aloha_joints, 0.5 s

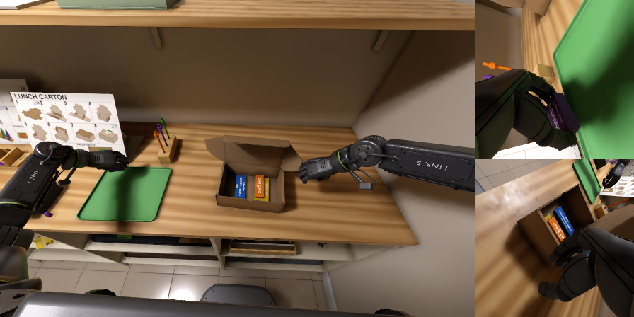R joints 101 63 -125 111 -76 37 117, 468 -229 133, 27 -14 -95, -3 99 -15, 32, tips 12 17 104, 18 62 106, 4 62 106, -10 62 102, -23 64 92. L joints 28 57 -18 55 -79 67 66, 530 512 72, 42 13 -90, -28 96 1, 53, tips 13 -4 105, 17 -70 106, 4 -71 105, -11 -66 102, -23 -66 92. Torso joints 847. Base. Head 3 50. Camera 131 5 633, 64 3 -77, 5 -100 0
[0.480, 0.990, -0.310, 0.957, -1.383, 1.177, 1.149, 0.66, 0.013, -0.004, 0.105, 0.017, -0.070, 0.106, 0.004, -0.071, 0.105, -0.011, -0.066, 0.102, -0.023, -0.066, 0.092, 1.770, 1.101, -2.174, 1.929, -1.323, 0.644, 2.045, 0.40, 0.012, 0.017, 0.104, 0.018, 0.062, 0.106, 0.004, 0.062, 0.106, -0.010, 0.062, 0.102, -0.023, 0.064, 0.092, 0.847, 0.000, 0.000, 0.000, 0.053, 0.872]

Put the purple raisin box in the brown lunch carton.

[0.233, 1.094, -0.313, 1.587, -1.483, 0.960, 1.603, 0.48, 0.013, -0.016, 0.105, 0.017, -0.062, 0.105, 0.004, -0.068, 0.105, -0.011, -0.066, 0.102, -0.023, -0.066, 0.092, 1.771, 1.100, -2.174, 1.928, -1.322, 0.645, 2.045, 0.40, 0.013, 0.017, 0.105, 0.018, 0.062, 0.106, 0.004, 0.062, 0.106, -0.010, 0.062, 0.102, -0.023, 0.063, 0.092, 0.847, 0.000, 0.000, 0.000, 0.053, 0.872]
